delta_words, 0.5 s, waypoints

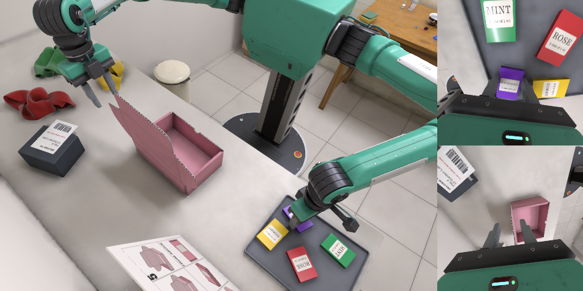R -263 513 539, 21 97 -8, 66 -8 75, 44. L 276 717 302, 0 100 0, -87 1 -49, 49. Base. Camera 737, 5 79 61, 100 -6 0

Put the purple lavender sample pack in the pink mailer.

R right 0 L left 10 up 39 away 2 tipaway 0 close 5 B500500500
